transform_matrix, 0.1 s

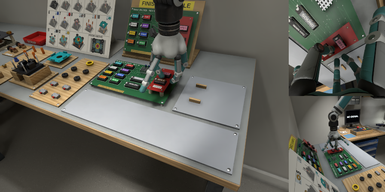R 659 93 51, 0 0 -100, 35 -94 0, 28, tips 0 -23 147, 112 -36 130, 13 18 147, -13 18 146, -113 -37 129. Camera 269 -257 406, 48 60 -64, 74 -67 -7
matrix: 0.936 0.352 -0.002 0.659 0.352 -0.936 -0.002 0.093 -0.003 0.001 -1.000 0.051; gripper: 0.028; thumb: 0.000 -0.023 0.147; index: 0.112 -0.036 0.130; middle: 0.013 0.018 0.147; ring: -0.013 0.018 0.146; little: -0.113 -0.037 0.129

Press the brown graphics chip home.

matrix: 0.933 0.360 -0.003 0.661 0.360 -0.933 -0.003 0.094 -0.004 0.002 -1.000 0.057; gripper: 0.025; thumb: 0.000 -0.022 0.147; index: 0.113 -0.036 0.129; middle: 0.012 0.017 0.147; ring: -0.013 0.017 0.146; little: -0.114 -0.037 0.129
